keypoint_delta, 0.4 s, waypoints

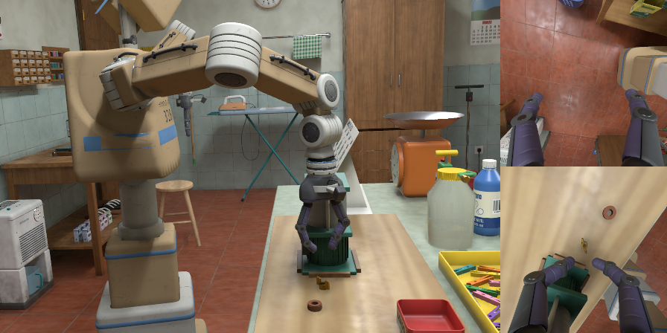R 131 360 981, -1 100 0, -96 -1 -28, 26, tips 0 -22 146, 0 21 147. L -270 239 2061, 0 100 0, 15 0 -99, 126, tips 0 75 146, 0 -74 147. Base. Camera 470, -1 19 98, 100 5 0

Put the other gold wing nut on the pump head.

R498573496497499500506499501i500500500 L500500500 B500500500
